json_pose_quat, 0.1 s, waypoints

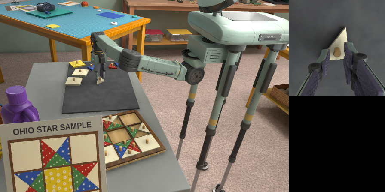R 691 -317 54, 0 0 -100, -91 -42 0, 24. Base. Camera 798 1024 750, -25 -81 -53, -96 25 7
{"arm": {"position": [0.691, -0.317, 0.054], "rotation": [0.000, -0.842, 0.540, 0.001], "gripper": 0.024}, "base": [0.000, 0.000, 0.000]}

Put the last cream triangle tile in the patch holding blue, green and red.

{"arm": {"position": [0.690, -0.317, 0.043], "gripper": 0.000}}
